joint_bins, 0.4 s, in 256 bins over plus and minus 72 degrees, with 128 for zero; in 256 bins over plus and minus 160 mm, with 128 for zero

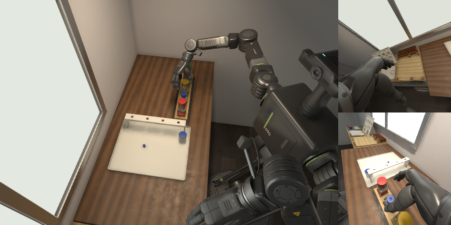R joints 85 109 -98 88 139 -65 -42, 269 -543 207, -10 46 -88, 97 23 0, 83, tips 15 -1 125, 24 95 126, 6 100 125, -10 40 66, -22 39 59. L joints 109 39 -54 87 73 -113 40, 478 234 560, 0 0 -100, -100 0 0, 96, tips 15 12 123, 21 -106 124, 4 -106 125, -13 -107 122, -28 -104 102. Torso joints 352. Base. Camera 618 339 1154, -17 -59 -79, -96 28 0

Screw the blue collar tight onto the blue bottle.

124 133 129 144 110 147 126 132 128 135 128 128 117 128 128 116 128 128 128 128 128 128 128 128 128 128 128 128 128 128 255 128 128 128 128 128 128 128 128 128 128 128 128 128 128 128 128 128 128 128
